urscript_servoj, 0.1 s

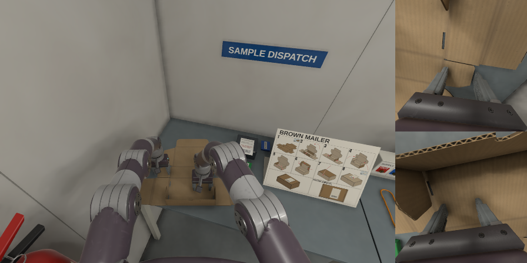R joints -23 81 -6 72 0 32 20, 513 2 15, 0 0 -100, -4 100 0, 66. L joints 4 82 14 35 5 49 -6, 595 216 15, 0 -7 -100, -4 100 -7, 60. Torso joints 776. Base. Camera 20 4 876, 72 3 -69, 4 -100 0
servoj([-0.3981, 1.4212, -0.0995, 1.2575, 0.0016, 0.5670, 0.3540]) # right
rq_move(76) # right
servoj([0.0781, 1.4333, 0.2479, 0.6065, 0.0860, 0.8626, -0.0974]) # left
rq_move(92) # left
set_torso([0.776])
set_base([0.000, 0.000, 0.0000])

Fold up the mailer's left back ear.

servoj([-0.3989, 1.4596, -0.1006, 1.2218, -0.0050, 0.5716, 0.3609]) # right
rq_move(75) # right
servoj([0.0644, 1.4485, 0.2376, 0.5946, 0.0873, 0.8683, -0.0854]) # left
rq_move(93) # left
set_torso([0.774])
set_base([0.000, 0.000, 0.0001])
